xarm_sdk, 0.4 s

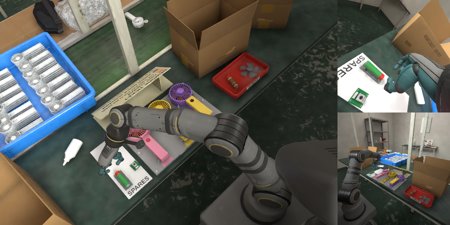R 457 304 60, 0 0 -100, 0 100 0, 15, tips 14 20 91, 14 59 91, 5 37 62. Base. Camera -3 350 922, 47 -31 -83, -66 -74 -10
arm.set_servo_cartesian([456.5, 304.2, 59.8, -179.8, 0.0, -179.9])
arm.set_gripper_position(156)
arm.move_thumb(14.4, 20.2, 90.9)
arm.move_index(14.2, 58.7, 91.5)
arm.move_middle(5.3, 36.5, 61.9)
base.move(0.0, 0.0, 0.0)

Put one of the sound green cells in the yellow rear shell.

arm.set_servo_cartesian([456.5, 306.9, 57.8, -180.0, 0.2, -180.0])
arm.set_gripper_position(160)
arm.move_thumb(14.5, 20.4, 90.9)
arm.move_index(14.3, 58.8, 91.4)
arm.move_middle(5.3, 36.6, 62.0)
base.move(-0.1, 0.0, 0.0)
